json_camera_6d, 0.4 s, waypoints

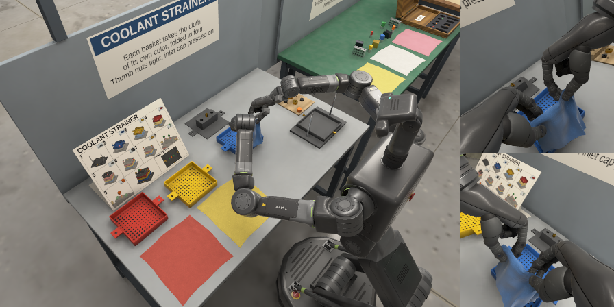R 118 -147 1507, -16 82 55, -92 -33 22, 0, tips 17 42 122, 24 57 126, 7 56 125, -10 43 56, -22 42 51. L 69 -98 1478, 24 50 83, 44 70 -56, 3, tips 15 -38 125, 24 -57 126, 7 -54 126, -10 -40 64, -21 -40 58. Base. Camera 1188, 0 -66 -75
{"right": {"position": [0.118, -0.147, 1.507], "rotation": [-0.358, 0.470, -0.807, -0.920, -0.326, 0.218], "gripper": 0.000, "thumb": [0.017, 0.042, 0.122], "index": [0.024, 0.057, 0.126], "middle": [0.007, 0.056, 0.125], "ring": [-0.010, 0.043, 0.056], "little": [-0.022, 0.042, 0.051]}, "left": {"position": [0.069, -0.098, 1.478], "rotation": [0.863, -0.502, 0.053, 0.443, 0.704, -0.555], "gripper": 0.003, "thumb": [0.015, -0.038, 0.125], "index": [0.024, -0.057, 0.126], "middle": [0.007, -0.054, 0.126], "ring": [-0.010, -0.040, 0.064], "little": [-0.021, -0.040, 0.058]}, "base": [0.000, 0.000, 0.000]}

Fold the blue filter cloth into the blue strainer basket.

{"right": {"position": [0.100, -0.151, 1.530], "rotation": [-0.356, 0.471, -0.807, -0.920, -0.328, 0.215], "gripper": 0.000, "thumb": [0.024, 0.088, 0.089], "index": [0.017, 0.029, 0.110], "middle": [0.004, 0.031, 0.109], "ring": [-0.010, 0.043, 0.056], "little": [-0.021, 0.041, 0.052]}, "left": {"position": [0.050, -0.103, 1.500], "rotation": [0.863, -0.502, 0.054, 0.445, 0.705, -0.552], "gripper": 0.000, "thumb": [0.015, -0.040, 0.124], "index": [0.023, -0.056, 0.125], "middle": [0.006, -0.052, 0.124], "ring": [-0.010, -0.040, 0.064], "little": [-0.021, -0.040, 0.058]}, "base": [0.000, 0.000, 0.000]}
